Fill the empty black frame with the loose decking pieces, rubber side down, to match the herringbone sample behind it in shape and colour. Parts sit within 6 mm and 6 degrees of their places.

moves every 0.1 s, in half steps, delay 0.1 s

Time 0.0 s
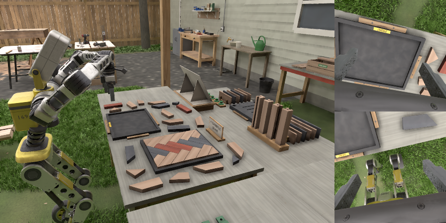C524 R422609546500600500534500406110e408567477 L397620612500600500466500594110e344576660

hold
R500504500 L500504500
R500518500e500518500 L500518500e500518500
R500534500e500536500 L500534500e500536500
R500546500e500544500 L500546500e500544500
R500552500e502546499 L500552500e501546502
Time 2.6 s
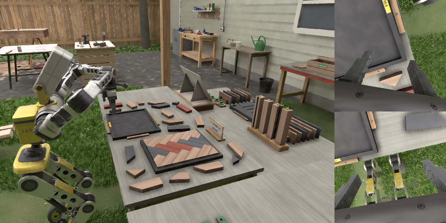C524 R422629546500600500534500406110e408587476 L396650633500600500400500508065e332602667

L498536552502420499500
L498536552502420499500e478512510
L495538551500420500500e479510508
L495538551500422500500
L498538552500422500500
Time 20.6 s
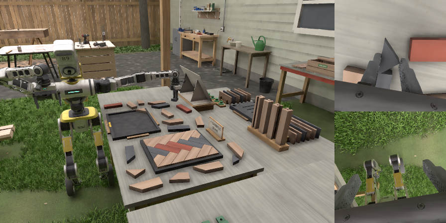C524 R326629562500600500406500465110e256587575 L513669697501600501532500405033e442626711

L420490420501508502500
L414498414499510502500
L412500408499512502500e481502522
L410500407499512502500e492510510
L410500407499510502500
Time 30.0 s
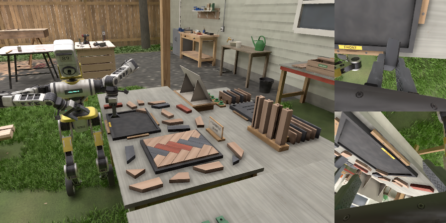C524 R371652579567559544426555539110e262622559 L416650578500600500518500402021e436589647

R558500509562542475500e497586497 Le499502498
R549496499562540477500e494580502
R539496489561540479500e496580507
R528500482556536485500
R520502476550532486500
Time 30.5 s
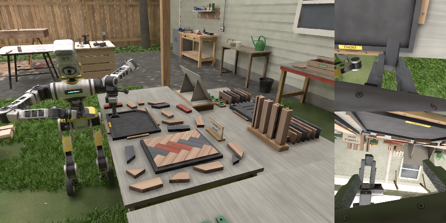C524 R383651578591519536460530587110e261644559 L416650578500600500518500402021e436589647

R514504475544528488500
R506506478539524489500
R503506481529518492500
R502504485519514495500
R502502493512508497500
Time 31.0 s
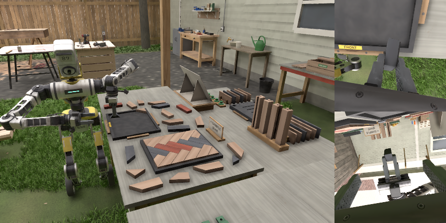C524 R386653572598501519481502598110e259654562 L416650578500600500518500402021e436589647

hold
hold
hold
R538500508500500500460
R577500514500500500460
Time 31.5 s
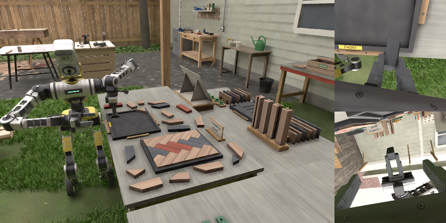C524 R389653572598500518482500598098e263655562 L416650578500600500518500402021e436589647

R592500516500500500462
R583500516
R558500513
R535500507
R528500503
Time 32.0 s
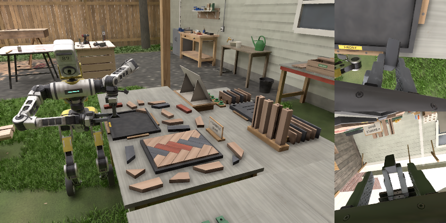C524 R408653576598500518482500598060e282653560 L416650578500600500518500402021e436589647

R528500505
R522500504
R513500503
R506500500
hold
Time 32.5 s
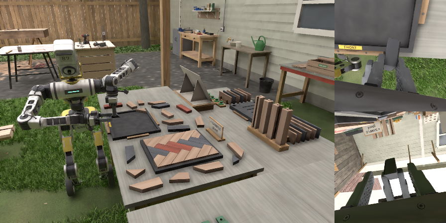C524 R413653577598500518482500598060e287653561 L416650578500600500518500402021e436589647

hold
R500500500500500500460
R500500500500500500460
R500500500500500500460
R500500500500500500476
hold
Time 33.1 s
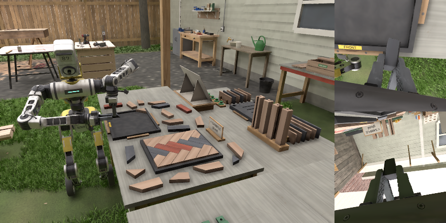C524 R413653577598500518482500598021e287653561 L416650577500600500518500402021e436589647

hold
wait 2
L500500500500500500540
L500500500500500500540
L500500500500500500540
L500500500500500500529
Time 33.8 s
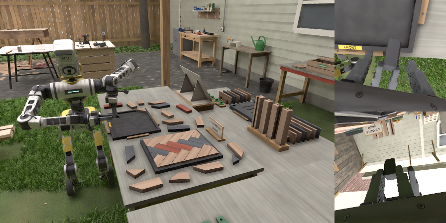C524 R413653576598500518482500598020e287653561 L416650577500600500518500402076e436589647

hold
hold
L500478500
L500442500
R500500500518500503500 L500438500e494492502
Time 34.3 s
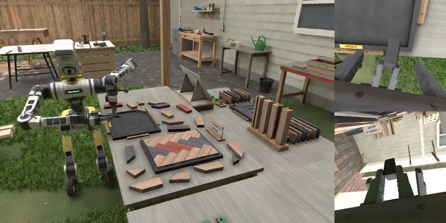C524 R413653577598500518482500598020e287653561 L417644577500600500518500402090e435587647

R500500500551500511500 L499470498e505508496
R500500500573500515500 L503498495e506512492
R500500500579500516500 L502504493
R500500500581500515500 L500506494
R500500500581500515500 L500506494
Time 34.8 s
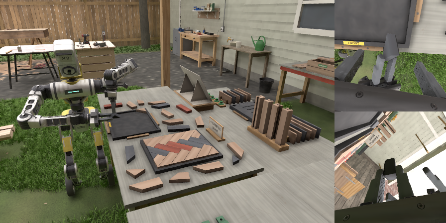C524 R413653577598500518486439578020e287651561 L417641576500600500518500402090e436589646

R500500500578500514500 L502506493
R500500500578500514500 L502506493
R500500500579500516500 L501504496
R500500500579500516500 L499502498
R500500500559500513500 L499514498500500500468
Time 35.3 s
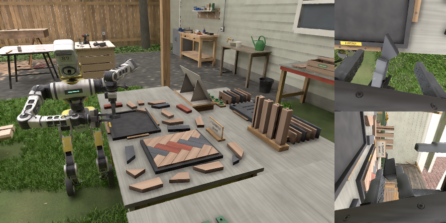C524 R413653577598500518498401512020e287651560 L417642575500600500518500402090e435589645

R500502500526500505500 L500534500
R500500500506500500500 L501542502
L500536500
L500522500
L500510500
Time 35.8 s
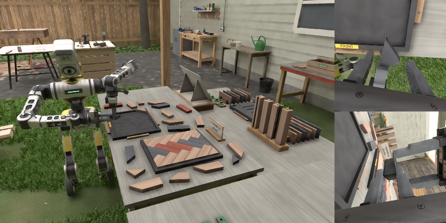C524 R413653577598500518500400500020e287651560 L417651575500600500518500402058e437591644

L500502500500500500460
L500500500500500500460
L500500500500500500460
L500500500500500500490
L500500500500500500490
L500500500500500500490
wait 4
R500500500500500500539
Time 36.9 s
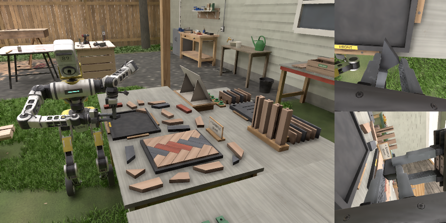C524 R413653577598500518500400500020e287651560 L417651575500600499518499402033e437591644

hold
hold
R500500500
R489500499
R472500495
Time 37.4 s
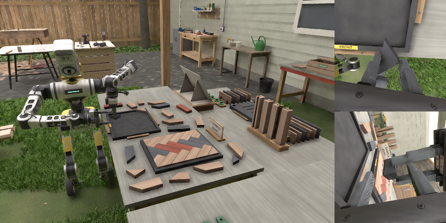C524 R412653576598500518500400500059e286651560 L417651575500600500518500402033e437591644

R449500489
R427500485
R410500483
R397500481
R417500485
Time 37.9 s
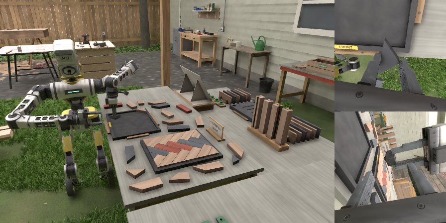C524 R391653572598500518500400500059e264650560 L417651575500600500518500402033e437591644

R461500494
hold
hold
hold
R500498500498500501500
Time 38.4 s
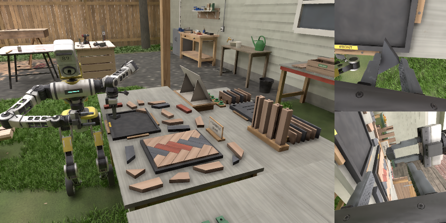C524 R386653572598500518500400500059e260649561 L417651575500600500518500402033e437591644

R499492504491496498500
R497480511481490493500
R495470518468486488500
R493462527454480484500
R487456535441472481500
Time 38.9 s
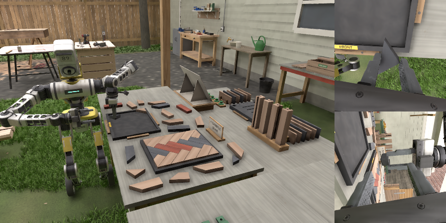C524 R385646576596498529490403524059e260646560 L417651575500600500518500402033e437591644

R481456543428466478500
R472460547418462475500
R463470547412456473500e505454495
R453482542406452474500e501440496
R445496534402448475500e499442498
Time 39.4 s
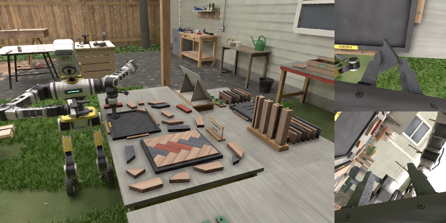C524 R376637588579515560452453574059e261633558 L417651575500600500518500402033e437591644

R437506519399442478500e504442501
R432512500400440482500e503440503
R429516482403438487500e500440506
R423514463407438494500e503438510
R421508447412440504500
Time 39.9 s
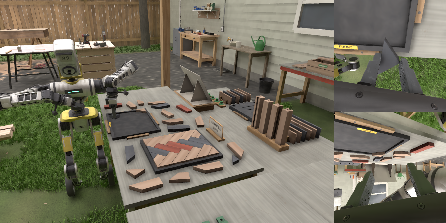C524 R356640586547566559412525541059e260617560 L417651575500600500518500402033e437591644

R421498439420444510500
R422486434430450515500
R426476435439456521500
R432468442448462523500
R441464450458470522500
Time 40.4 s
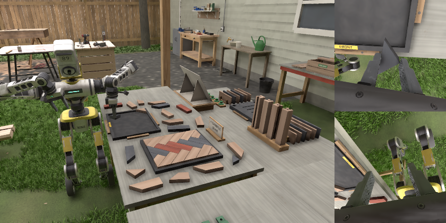C524 R335636569514597519404518481059e259604564 L417651575500600500518500402033e437591644

R450466460468478519500
R460472469476484517500
R474480480485490512500
R487490491493494506500
hold
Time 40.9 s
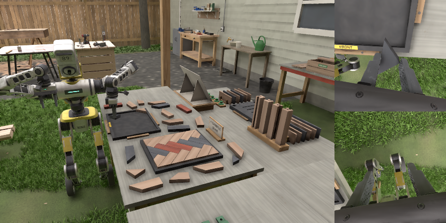C524 R326629562500600501406500465059e259599566 L417651575500600500518500402033e437591644

R500500500
hold
R500500500
hold
L503498503
L510494506500498500500
L520492511500496500500
L527488515500492500500
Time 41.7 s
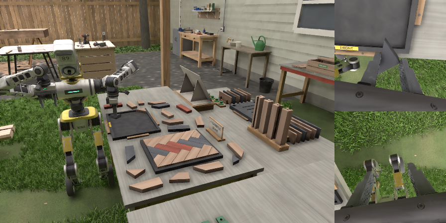C524 R326629562500600501406500465059e259599566 L419650576500600499519500402033e438591646

L535484521500490500500
L543482528502488499500
L548482532502488499500e506492538
L552480538500486500500e506490544
L554480545500484500500e508496550
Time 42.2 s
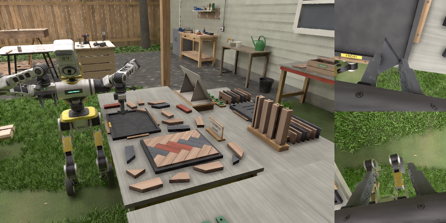C524 R326629562500600501406500465059e258599566 L431645584500600500531500405033e440590656

L557482551501482498500e508498552
L557482555501482498500e507500554
L553484558500482500500e507504556
L552490562500480500500e506508559
L549494565502480499500e506512559
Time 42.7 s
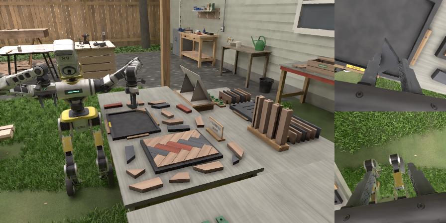C524 R326629562500600501406500465059e258599566 L447641599500600499547499412033e442591672

L543498567502482499500e506516559
L538504564500484500500e503520557
L534512563502484499500e503524555
L529518560502484499500e504528551
L521522554502486499500e503532549
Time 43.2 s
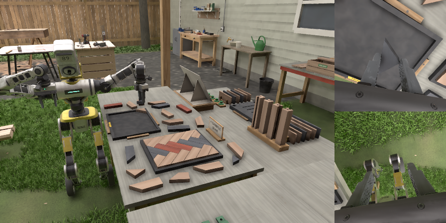C524 R326629562500600501406500465059e258599566 L457643617500600500561500421033e444598688

L516526550502490499500e504538545
L512530542500492500500e504540538
L507534533500494500500e507544531
L501538525e510554522
L494540514502502499500e513562511
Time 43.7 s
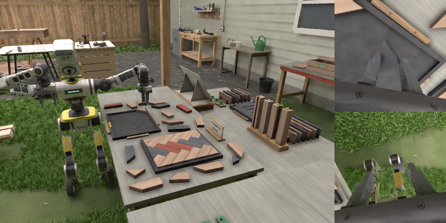C524 R326629562500600501406500465059e258599566 L460652628500600499566499425033e446611698

L488536503502504499500e516568500
L488530495502506499500e516562491
L487524489500508500500e514550484
L483522484500510500500e513542480
L480518479500512500500e512536476
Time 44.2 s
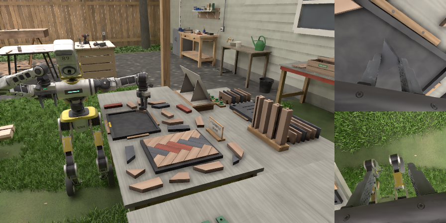C524 R326629562500600501406500465059e258599566 L456660626500600500561500421033e450626695

L477516475500514500500e511532472
L476514473500514500500e510528470
Re500498500 L475508470501516502500e509518466
L476504467500518500500e511512464
Re501500502 L473498462500520500500e510506460
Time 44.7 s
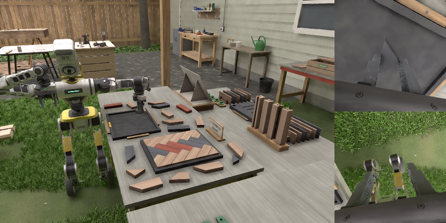C524 R326629562500600501406500465059e258599566 L450663618500600500549500413033e452633686

L474496466500518500500e508502462
Re500502500 L479492468498516501500e506496467
L479490470498516501500e506494467
Re502500499 L480488472500516500500e504488468
L480488474500514500500e500488471
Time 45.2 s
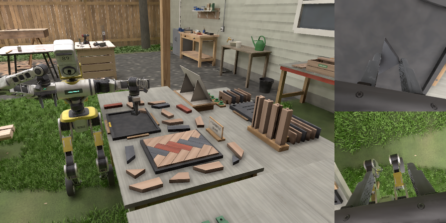C524 R326629562500600501406500465059e258599566 L443661610500600500534500406033e454631676

Re502500499 L485484475498512501500e501484475
L486484479500512500500e500482477
L487484483500512500500e500486477
L490486486500510500500e499488482
L492488488500508500500e499482488
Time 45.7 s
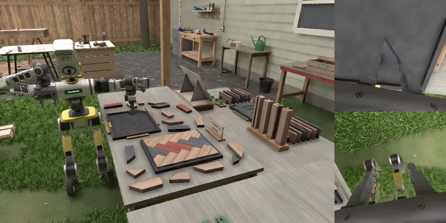C524 R326629562500600501406500465059e258599566 L440657604500600500523500403033e454628670

L493488489500506500500e499484488
L493488491500506500500e499490488
L496492493e499494490
L496494495500502500500e499490496
hold
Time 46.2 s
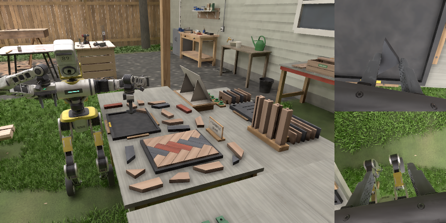C524 R326629562500600501406500465059e258599566 L438654602500600500519500402033e454624668

L500498500
hold
L500500500
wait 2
L491504496500504500500
L476510490500508500500
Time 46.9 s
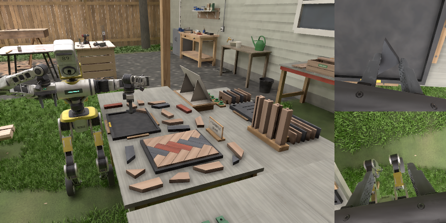C524 R326629562500600501406500465059e258599566 L437654602500600500517500402033e454624667

L454520477500514500500
L433528467501518502500
L420536464501522502500
L417540463500524500500
L421540464498524501500
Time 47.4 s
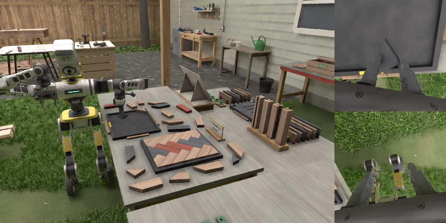C524 R326629562500600501406500465059e259599566 L419663593500600501499501400033e452625655

L431538467498520501500
L448530477501514502500
L467520484500510500500
L483512490498506501500
L493504498
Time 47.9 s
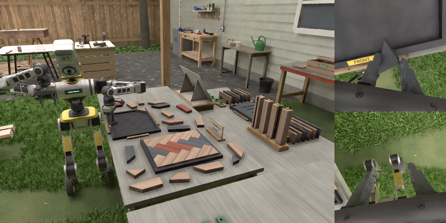C524 R326629562500600501406500465059e259599566 L406670587500600500486500401033e449627644

hold
hold
hold
B505500502
B518500507
B534500514
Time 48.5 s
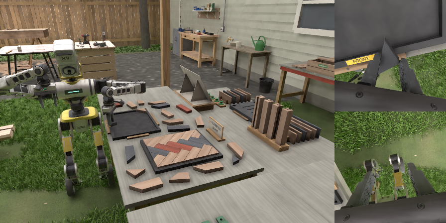C524 R327629561500600500406500465059e260599563 L407670587500600499487499401033e451627643

B545501518
B547501518
B540501516
B526500511
B507500506
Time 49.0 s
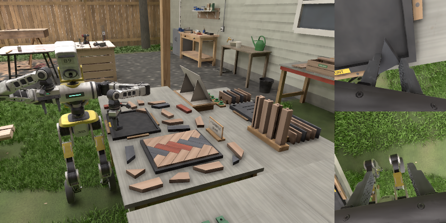C524 R342629540500600501409500459059e275599539 L420670571499600500493500400033e460627630

B490500511
B476500525
R501498504 B464499542
L501500504 B455498555
R501498504 B448497563
